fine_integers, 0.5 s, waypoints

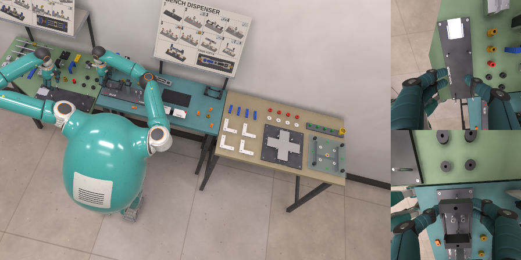R 463 184 878, 0 -5 -100, 100 -1 0, 53, tips 0 -35 145, 12 35 146, -12 35 146. L 314 406 948, 0 0 -100, 98 -18 1, 30, tips 0 24 146, 12 -23 146, -12 -23 146. Base. Camera -600 -367 2462, 49 -1 -87, 21 -97 13
46250,18385,87831,22065,21927,-578,5310,0,-3527,14509,1152,3492,14609,-1152,3495,14647,31426,40624,94810,24131,20055,51,3023,0,2407,14582,1152,-2326,14647,-1151,-2326,14647,0,0,0

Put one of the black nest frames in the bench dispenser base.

46628,18408,87725,22051,22006,-471,3845,0,-1192,13926,1151,1725,14232,-1152,1712,14255,31409,40602,94833,24125,20053,50,2984,0,2396,14584,1151,-2327,14600,-1151,-2328,14600,-16,-20,1
